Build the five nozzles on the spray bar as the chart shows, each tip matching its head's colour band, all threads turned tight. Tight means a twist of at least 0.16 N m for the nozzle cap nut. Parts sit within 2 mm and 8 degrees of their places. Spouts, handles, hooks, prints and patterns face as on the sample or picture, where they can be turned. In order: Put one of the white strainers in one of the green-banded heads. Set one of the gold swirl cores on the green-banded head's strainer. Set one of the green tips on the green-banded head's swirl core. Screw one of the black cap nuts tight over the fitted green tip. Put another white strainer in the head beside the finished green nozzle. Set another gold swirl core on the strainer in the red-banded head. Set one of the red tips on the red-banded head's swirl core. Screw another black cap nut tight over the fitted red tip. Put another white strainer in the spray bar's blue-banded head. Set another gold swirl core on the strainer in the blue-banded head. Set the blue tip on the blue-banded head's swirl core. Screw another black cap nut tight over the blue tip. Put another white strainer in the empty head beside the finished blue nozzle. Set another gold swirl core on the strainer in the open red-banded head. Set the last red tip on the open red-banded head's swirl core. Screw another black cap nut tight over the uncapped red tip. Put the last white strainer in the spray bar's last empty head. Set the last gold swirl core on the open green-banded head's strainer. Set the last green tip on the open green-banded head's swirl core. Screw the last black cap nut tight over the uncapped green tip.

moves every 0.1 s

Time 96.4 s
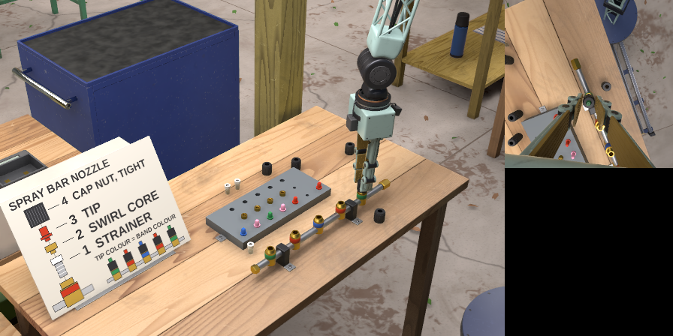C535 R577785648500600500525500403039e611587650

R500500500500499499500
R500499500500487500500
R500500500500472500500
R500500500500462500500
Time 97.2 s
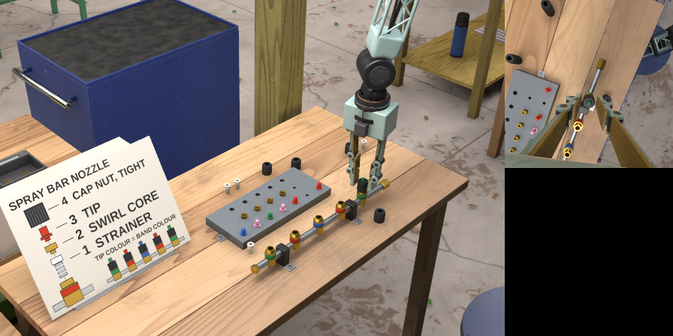C535 R577785648500600500588500452039e611587650

R500500500500459500500
R500500500500459500500
R500500500500459500500
R500500500500459500500
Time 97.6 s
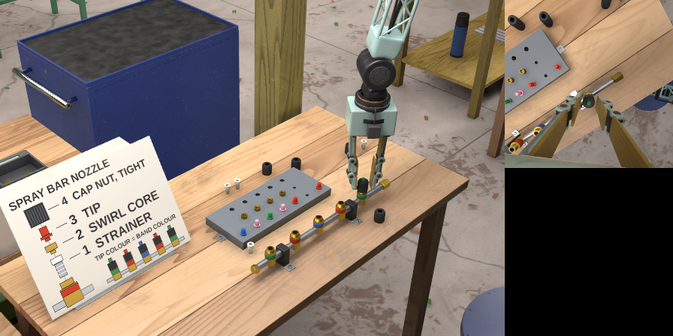C535 R577785648500600500598500519039e611587650

R500500501500459500500
R500500501500459500500
R500499500500459500500
R500500500500460500500
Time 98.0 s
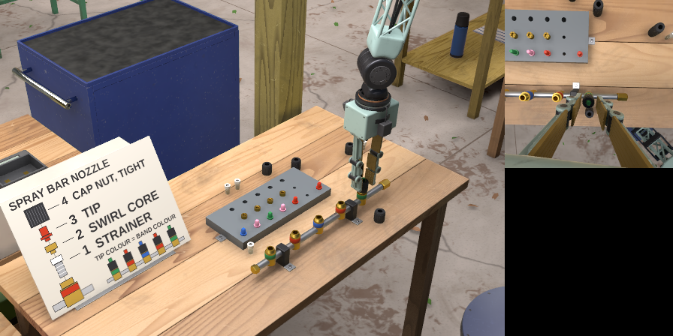C535 R577785648500600500574500567039e612587650

R500501500500460500500
R500500500500460500500
R500500500500460500500
R500500500500460500500
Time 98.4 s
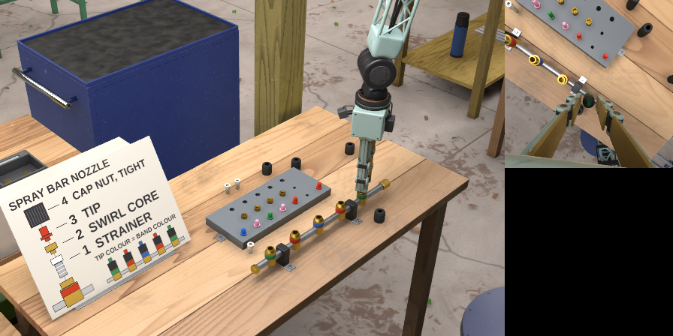C535 R577785648500600500523500597039e611587650

R500500500500459500500
R500500500500460500500
R499500500500460500500
R499500500500460500500
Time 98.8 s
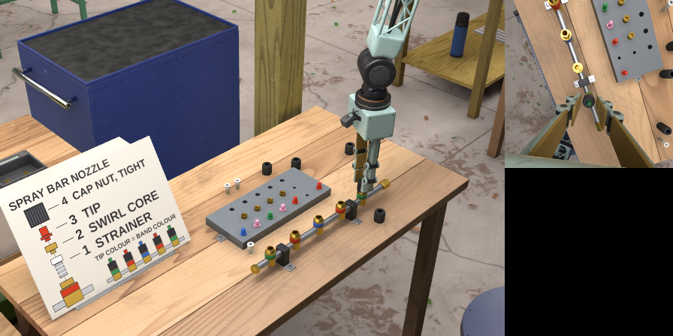C535 R577785648500600500464500593039e611587650

R500500500500460500500
R501500500500460500500
R500500500500459500500
R500500500500459500500
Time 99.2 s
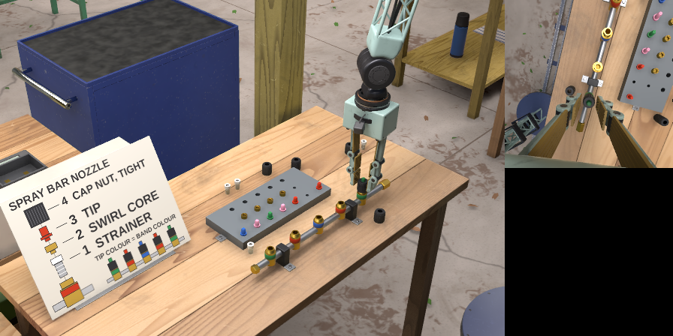C535 R577785648500600500417500556039e611587650

R500500500500460500500
R500500500500460500500
R500500500500461500500
R500500500500464500500
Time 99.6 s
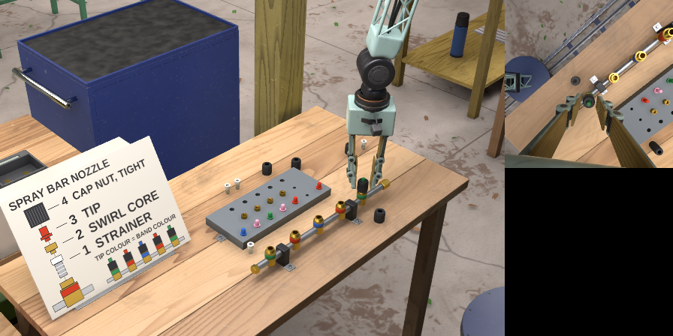C535 R577785648500600500400500499039e611587650

R500500500500473500481
R500500500500487501500
hold
hold
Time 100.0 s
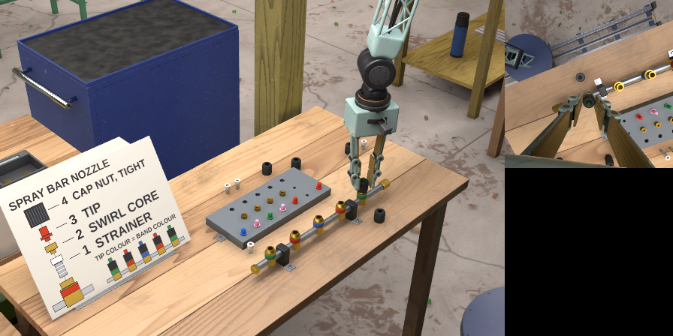C535 R577785648500600500403499474030e611587650

hold
hold
R500500500500507500500
R500500500500522500500
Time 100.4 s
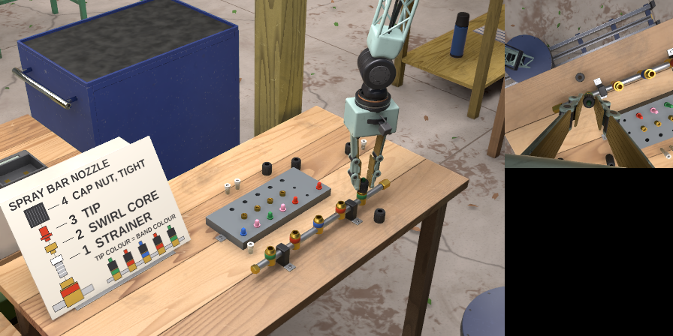C535 R577785648500600500402500478029e611587650

R500500500500535500500
R500500500500540500500
R500500500500540500500
R500500500500540500500
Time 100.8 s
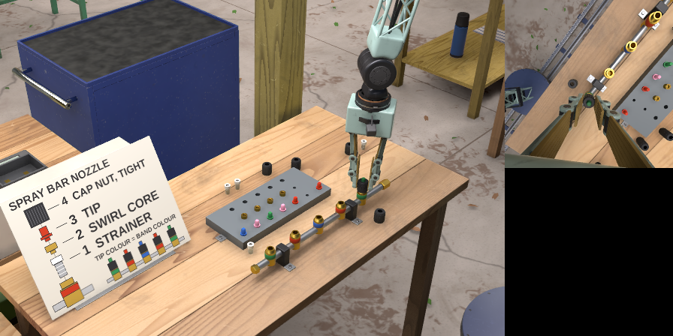C535 R577785648499600500406499533029e611587650

R500500500500540500500
R500500500500540500500
R500500500500540500500
R500500500499541500500
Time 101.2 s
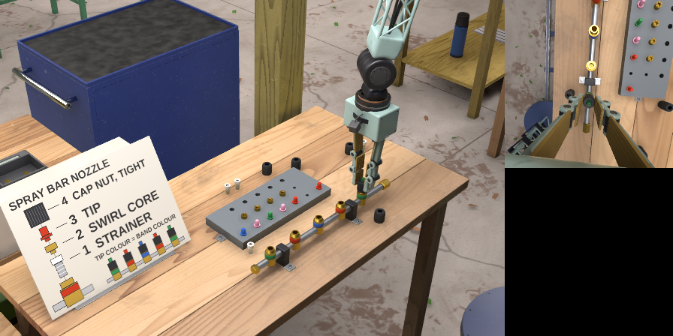C535 R577785648500600500441500581029e611587650

R500500500500540500500
R500500500500540500500
R500500500500541500500
R500500500500541500500
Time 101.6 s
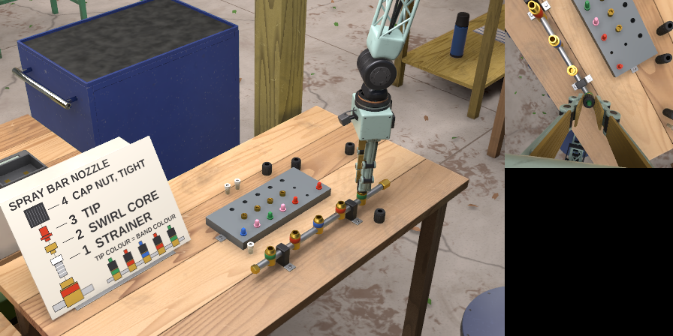C535 R577785648500600500498500600029e611588650

R500500500500540500500
R500500500499540500500
R500500501500540500500
R500500501500540500500
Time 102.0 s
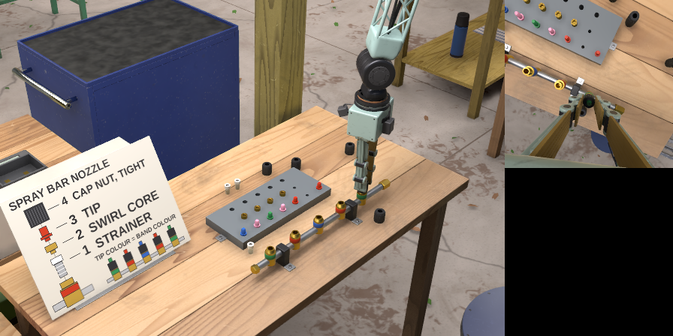C535 R577785648500600500555500584029e611588650

R500500500500540500500
R500500500500541500500
R500500500501540500500
R500500501500541500500
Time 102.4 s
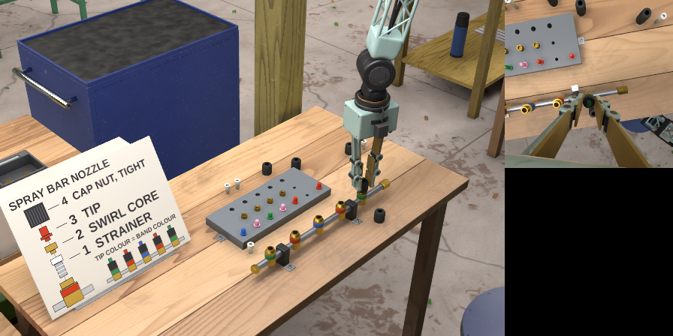C535 R577785648500600500593500538029e611588650

R500500501500542500500
R500500501500542500500
R500500500501541500500
R500500501500540500500
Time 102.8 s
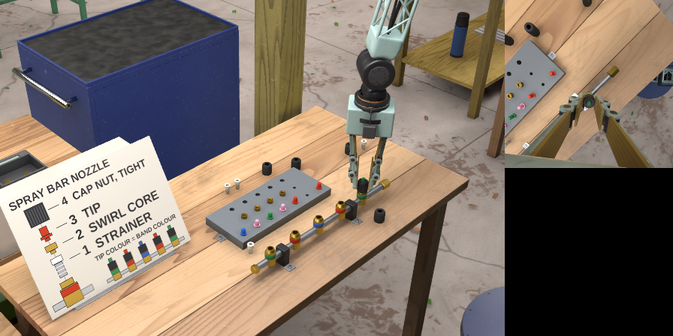C535 R577785648500600500597500477029e611588650

R500500500500541500500
R500500501500542500500
R500500500501542500500
R501500501500541500500
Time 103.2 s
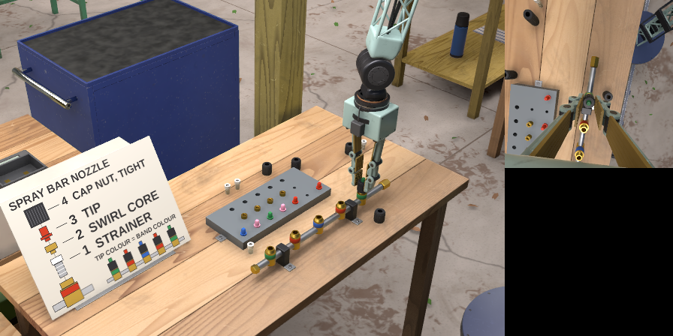C535 R576785648500600500566500424029e611588650

R501500500500537500500
R500500501500532500500
R500500500500519500500
R500500500500507500500
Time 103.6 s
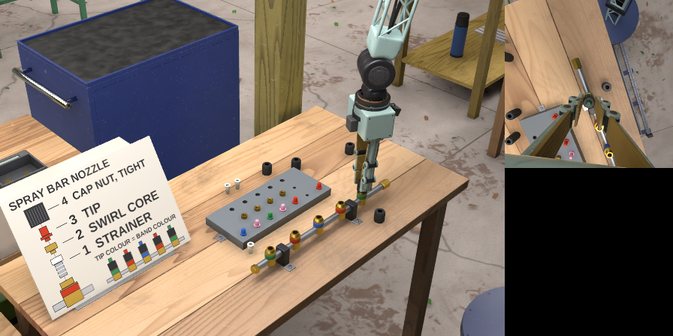C535 R576785648500600499527500404029e611588650

hold
hold
R501500500500500500510
hold
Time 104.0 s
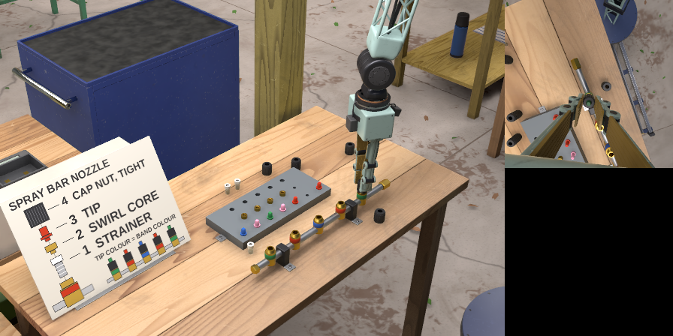C535 R576785648500600500525500403029e611588650

hold
hold
hold
hold
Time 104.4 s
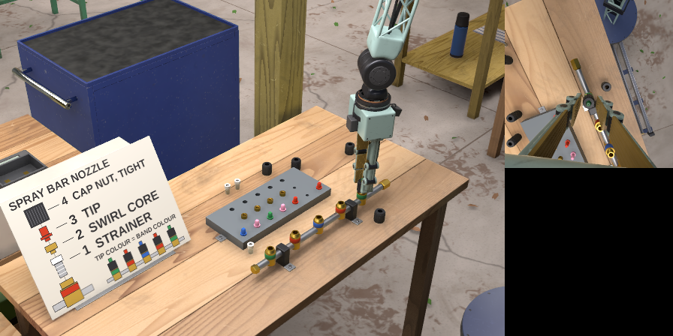C535 R577785648500600500525500403039e611588650

R499500500500497500500
R499500500500484500500
R500500500500469500500
R500500500500461500500
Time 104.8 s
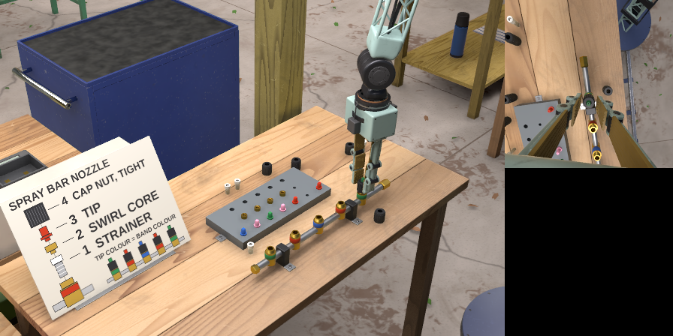C535 R577785648500600500554500416039e611588650

R500500500500459500500
R500500500500459500500
R500500500500459500500
R500500500501460500500
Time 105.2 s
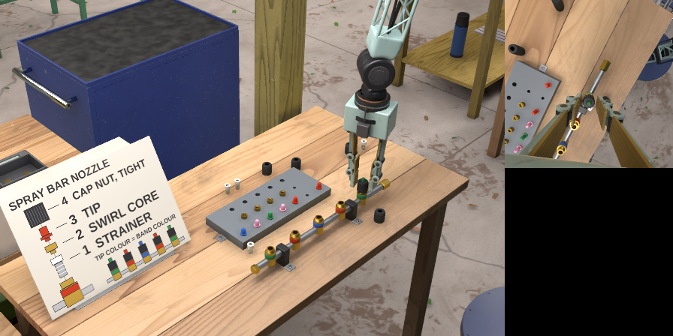C535 R577785648500600500593500462039e611588650

R500500500501460500500
R500500500500459500500
R500500501500459500500
R500500501500458500500
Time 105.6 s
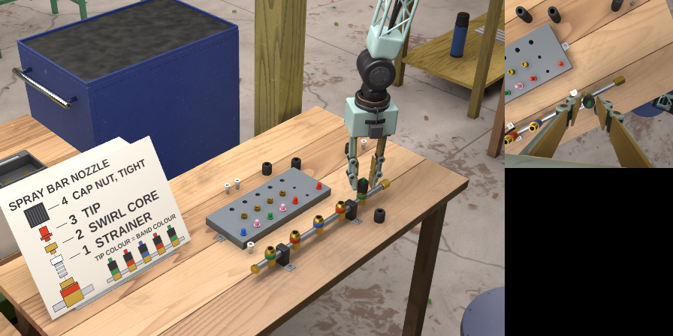C535 R577785648500600500597500523039e611588650

R500499500500459500500
R500500500500459500500
R500500500500460500500
R500500500500460500500
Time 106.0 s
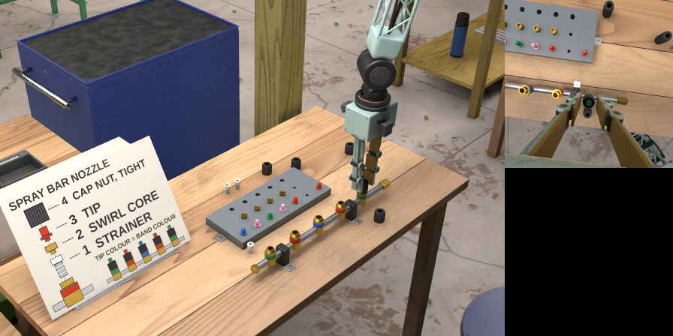C535 R577785648500600500567500575039e611588650

R500500500500460500500
R500500500500460500500
R500500500500460500500
R500500500500459500500
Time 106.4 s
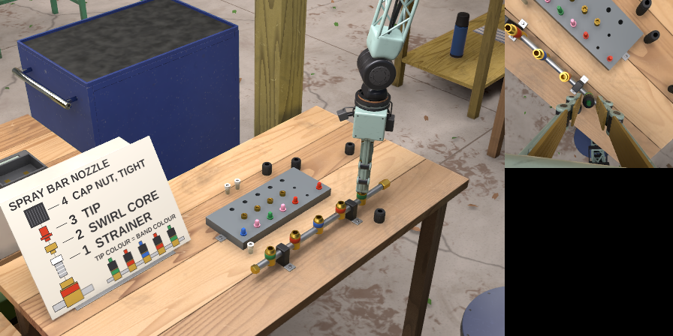C535 R577785648500600500512500599039e611588650

R500500500500460500500
R500500500500460500500
R500500500500460500500
R500500500500460500500
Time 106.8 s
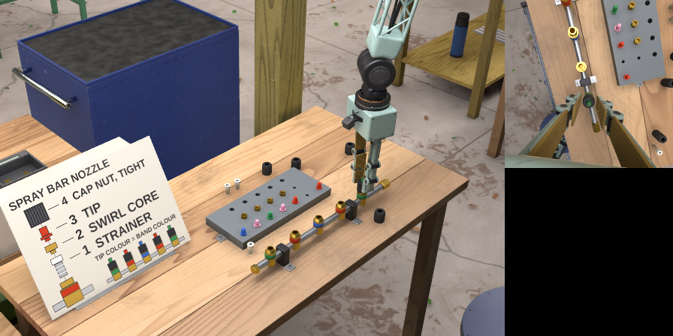C535 R577785648500600500454500589039e611588650

R500500500500459500500
R500500500500459500500
R500500500500460500500
R500500500500460500500
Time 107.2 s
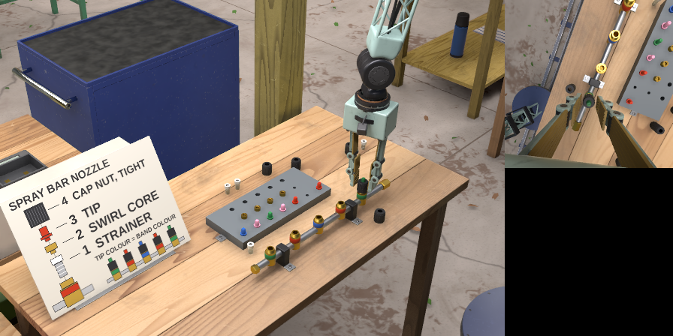C535 R577785648500600500411500546039e611588650

R500500500500460500500
R500500500500460500500
R500500500500462500500
R500500500500465501500
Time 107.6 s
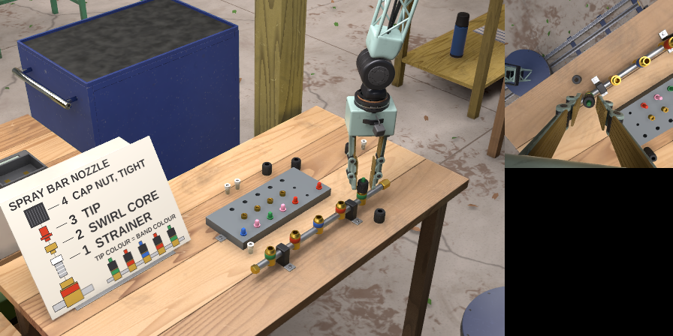C535 R577785648500600500401500490039e611588650

R500500500500475501500
R500500500500489500500
hold
R500500500500501500481
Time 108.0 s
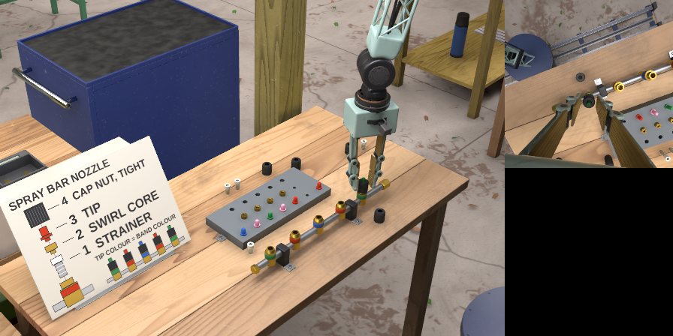C535 R577785648500600500403500474039e611588650

hold
hold
hold
hold
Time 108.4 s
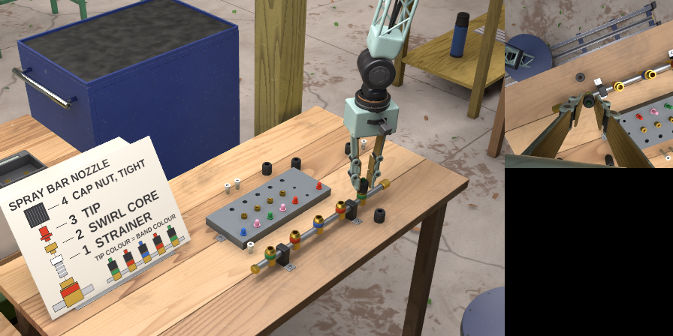C535 R577785648500600500403500474029e611588650

R500500500500509500500
R500500500500524500500
R500500500500535500500
R500500500500539500500
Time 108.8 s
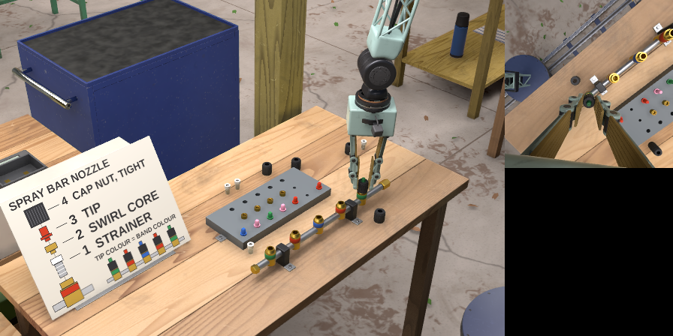C535 R577785648500600500401500512029e611588650

R500500500500540500500
R500500500500541500500
R500500500500542500500
R500500500500542500500
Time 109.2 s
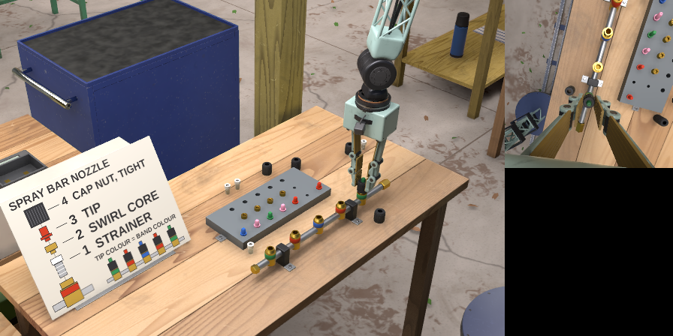C535 R577785648500600500426499568029e611588650

R500500500500541500500
R500500500500541500500
R500500500500541500500
R500500500499541500500
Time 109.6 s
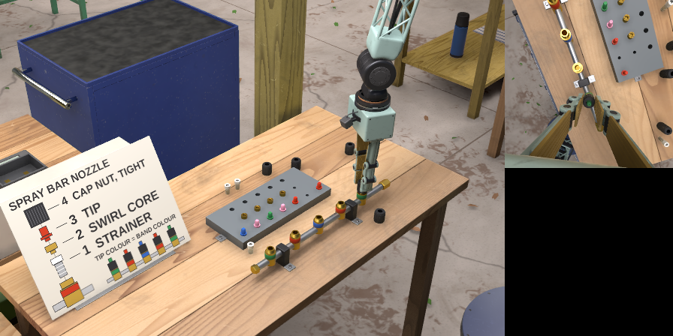C535 R577785648500600500479500598029e611588650

R500500500500542500500
R500500500500542500500
R500500500500542500500
R500500500500541500500
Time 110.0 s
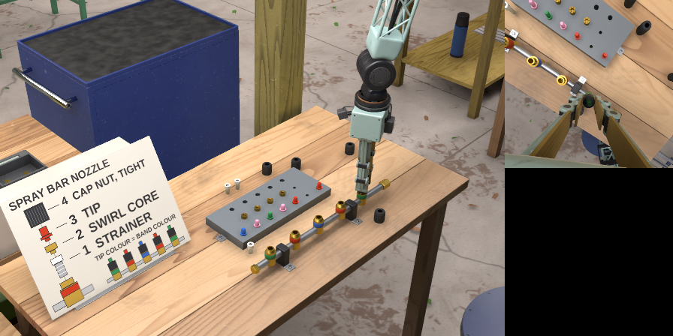C535 R577785648500600500547500588029e611588650

R500500500500541500500
R500500501500541500500
R500500501500541500500
R500500501500541500500
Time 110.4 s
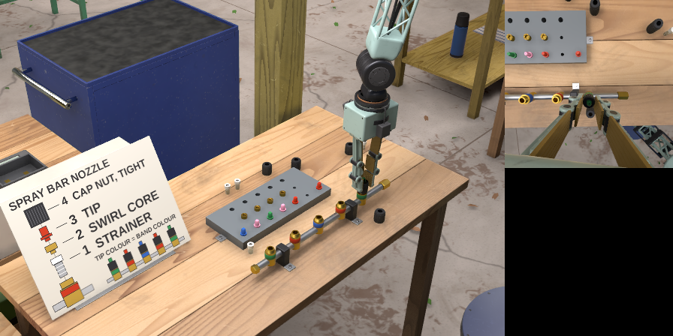C535 R577785648500600500586500551029e611588650

R500500500500541500500
R500500500500541500500
R500500501500542500500
R500500501500542500500
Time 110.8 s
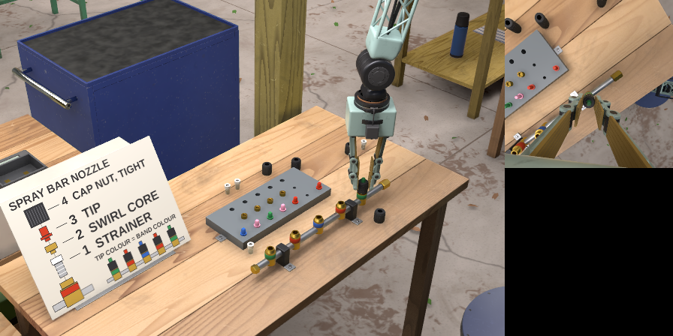C535 R577785648500600500600500491029e611588650

R500500501500541500500
R500500500500541500500
R500500500501541500500
R500500500501542500500
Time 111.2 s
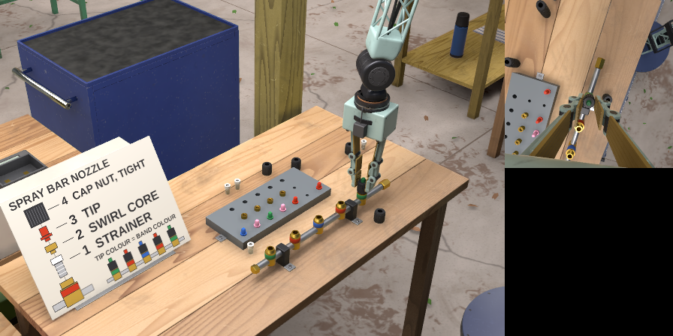C535 R576785648500600500576500435029e611588650

R500500501500542500500
R501500501499540501500
R501500501500536500500
R500500500501527499500
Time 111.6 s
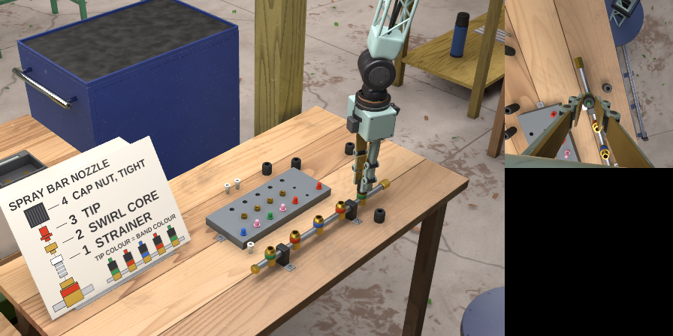C535 R576785648500600500530500405029e611588651

R500500500501514499500
hold
hold
R501500500500500500510
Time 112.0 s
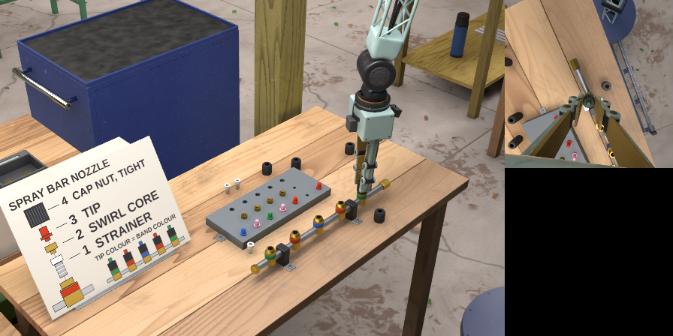C535 R576785648500600500523500403029e611588650

hold
hold
R499500500
R499500500500499500500
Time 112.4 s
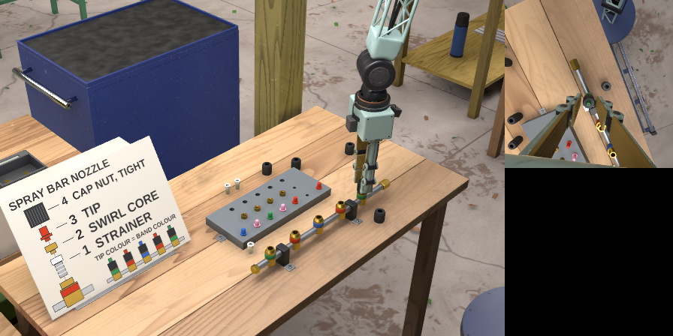C535 R577785648500600500523500403039e611588650

R500500500500487500500
R500500500500473500500
R500500500500463500500
R500500500500460500500
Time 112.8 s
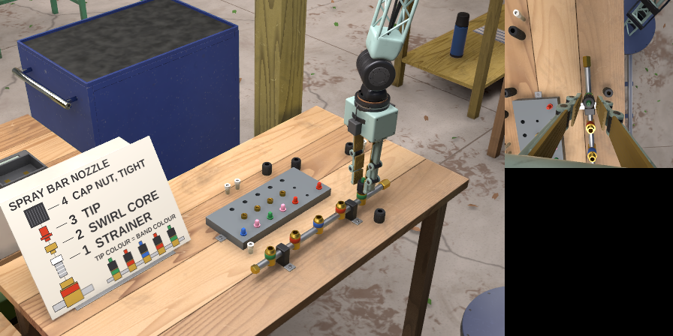C535 R577785648500600500561500420039e611588650

R500500500500460500500
R500500500500460500500
R500500500500460500500
R500500500500459500500
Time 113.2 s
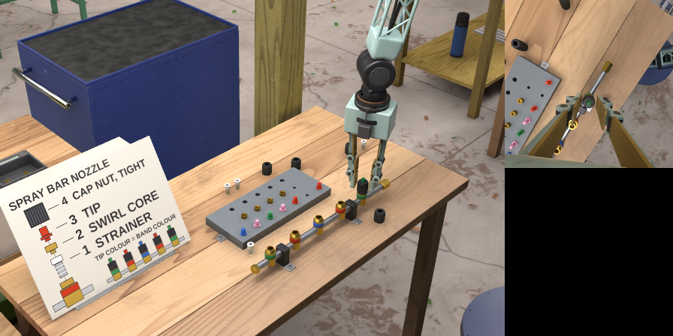C535 R577785648500600500595500469039e611588650

R500500500500459500500
R500500500500460500500
R500500500500460500500
R500500500500460500500
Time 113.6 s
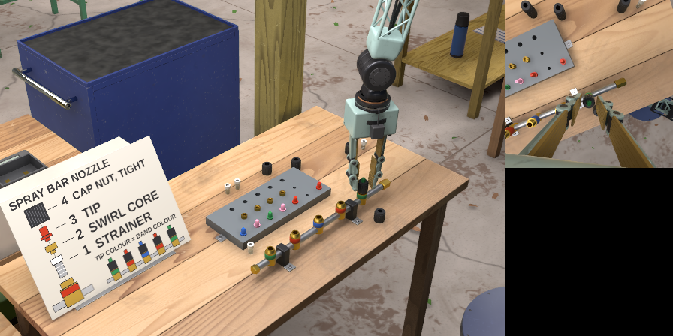C535 R577785648500600500596500529039e611588650

R500500500500460500500
R500500500500460500500
R500500500500459500500
R500500500500459500500
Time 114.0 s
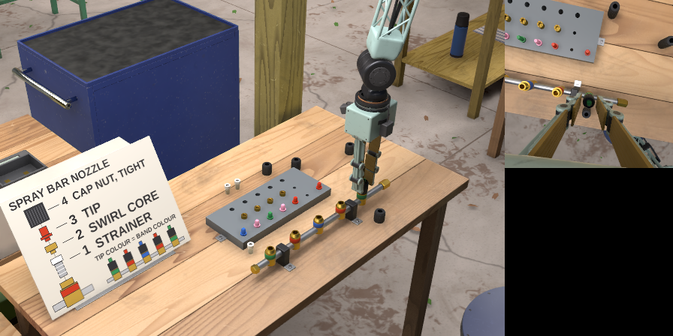C535 R577785648500600500562500579039e611588650

R500500500500460500500
R500500500500460500500
R500500500500460500500
R500500500500460500500
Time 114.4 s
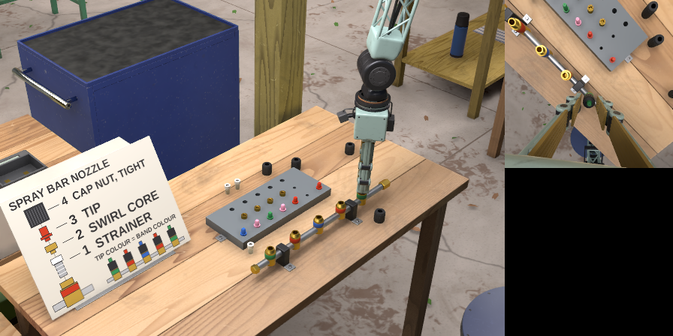C535 R577785648500600500506500600039e611588650

R500500500500460500500
R500500500500459500500
R500500501500459500500
R500500501500460500500
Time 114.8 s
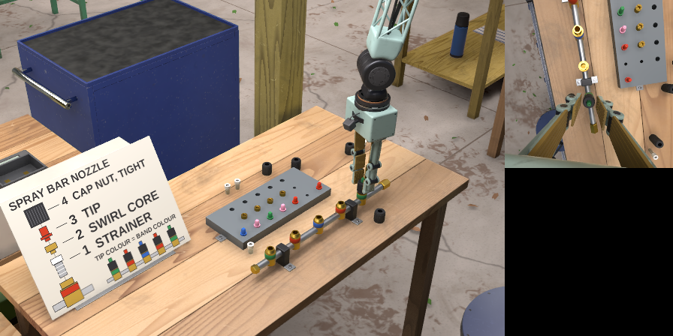C535 R577785648500600500448500585039e611588650

R500500500500460500500
R500500499500460500500
R500500500500462500500
R500500500500466500500
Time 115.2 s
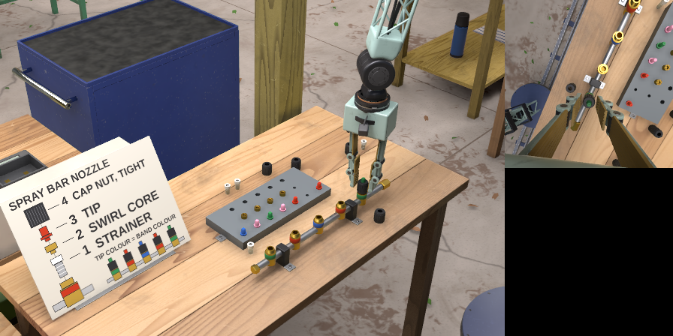C535 R577785648500600500410500543039e611588650

R500500500500476500500
R500500500500489500500
hold
R500500500500501501481
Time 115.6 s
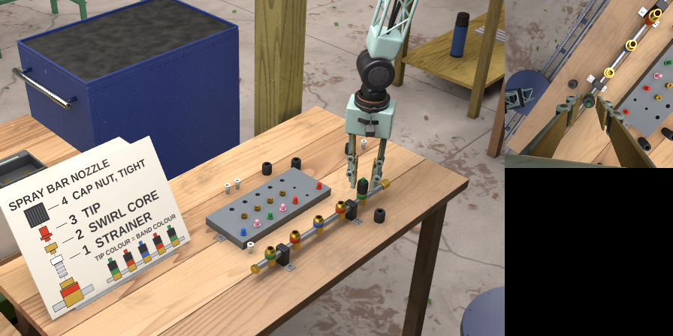C535 R577785648500600500404500528039e611588650

hold
hold
hold
hold
hold
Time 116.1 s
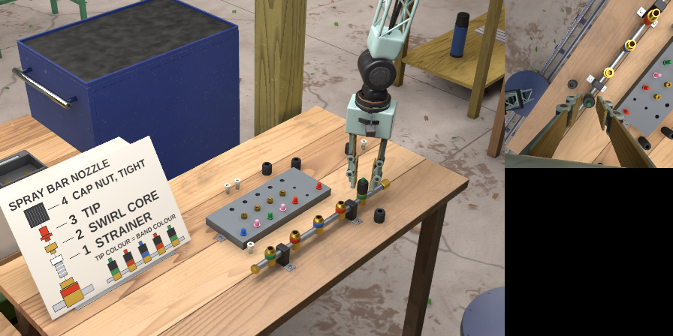C535 R577785648499600500404500529039e611588650

hold
hold
hold
hold
hold
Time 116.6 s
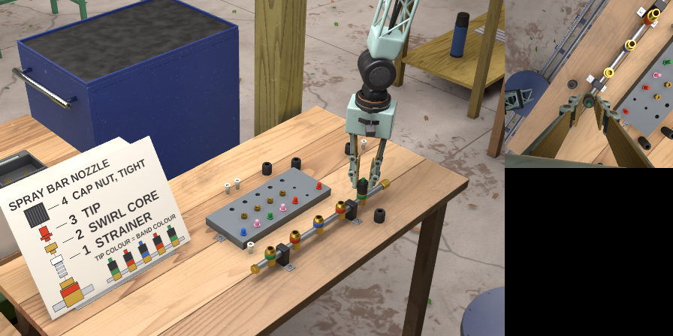C535 R577785648499600500404500529029e611588650

R500500500500509499500
R500500500500523499500
R500500500500534500500
R500500500500539500500
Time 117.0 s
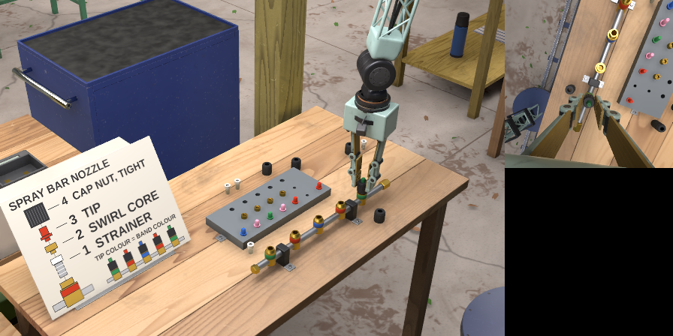C535 R577786648500600500421500561029e611588650

R500500500500541500500
R500500500500541500500
R500500500500540500500
R500500500500540500500
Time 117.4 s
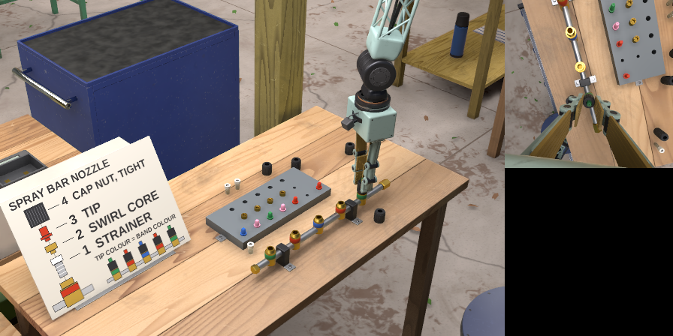C535 R577786648500600500471500596029e611588650

R500500500500540500500
R500500500500541500500
R500500500500541500500
R500500500500541500500
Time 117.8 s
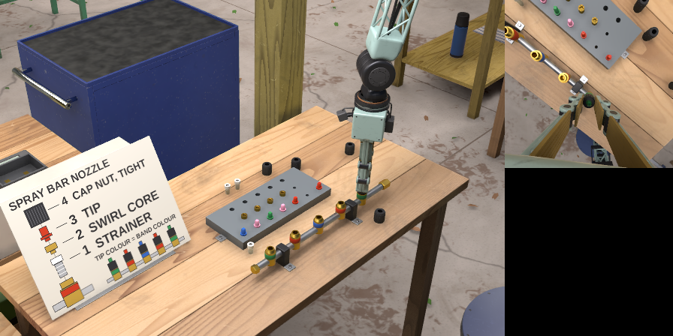C535 R577786648500600500531500595029e611588650

R500500500500541500500
R500500500500541500500
R500500500500540500500
R500500500500540500500
